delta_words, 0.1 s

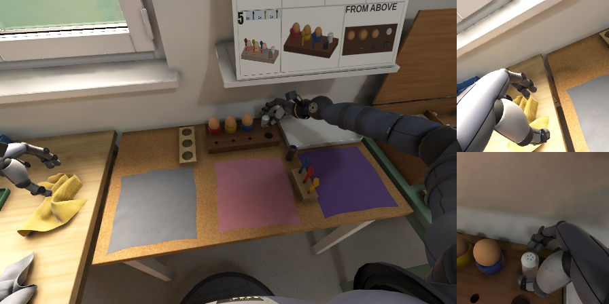R 149 546 593, -59 81 1, -7 -7 100, 50, tips 15 15 124, 24 79 126, 7 79 125, -10 40 66, -22 40 59. L -411 396 238, 16 98 6, 34 0 -94, 65, tips 15 -7 124, 24 -87 125, 6 -87 125, -10 -40 66, -21 -39 59. Base. Head -10 52. Camera 609, 0 79 62, 100 0 0

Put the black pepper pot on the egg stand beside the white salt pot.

R right 3 up 7 open 1t499500500i500500500m500500500r500500500l500500500 L right 0 open 1t500501500i500500500m500500500r500500500l500500500
